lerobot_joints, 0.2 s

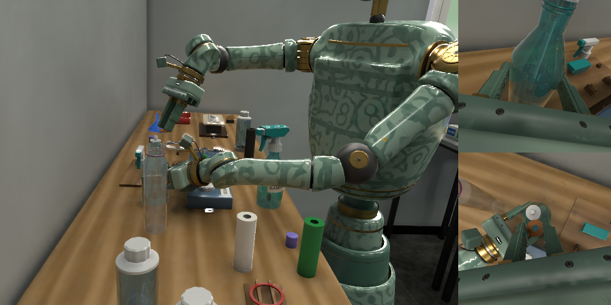R joints 88 39 -78 100 -148 94 24, 598 -166 206, 49 7 -87, 16 -99 1, 24. L joints 52 -6 -51 50 -103 24 -63, 625 -157 76, 50 -82 -29, -85 -52 1, 70. Torso joints 317. Base. Camera 915 664 427, -50 -81 -31, -86 50 7
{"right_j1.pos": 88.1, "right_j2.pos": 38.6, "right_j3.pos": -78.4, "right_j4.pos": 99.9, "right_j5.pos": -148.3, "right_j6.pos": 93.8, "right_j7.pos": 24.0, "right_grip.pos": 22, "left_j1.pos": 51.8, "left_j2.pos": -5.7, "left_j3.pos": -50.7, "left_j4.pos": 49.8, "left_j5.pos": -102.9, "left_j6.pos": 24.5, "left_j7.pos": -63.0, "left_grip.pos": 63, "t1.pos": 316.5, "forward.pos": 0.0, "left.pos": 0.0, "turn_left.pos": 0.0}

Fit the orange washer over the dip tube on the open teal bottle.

{"right_j1.pos": 88.2, "right_j2.pos": 36.8, "right_j3.pos": -78.2, "right_j4.pos": 96.1, "right_j5.pos": -147.7, "right_j6.pos": 92.8, "right_j7.pos": 22.5, "right_grip.pos": 20, "left_j1.pos": 51.9, "left_j2.pos": -5.8, "left_j3.pos": -50.7, "left_j4.pos": 49.6, "left_j5.pos": -102.9, "left_j6.pos": 24.5, "left_j7.pos": -62.9, "left_grip.pos": 59, "t1.pos": 316.5, "forward.pos": 0.0, "left.pos": 0.1, "turn_left.pos": 0.0}
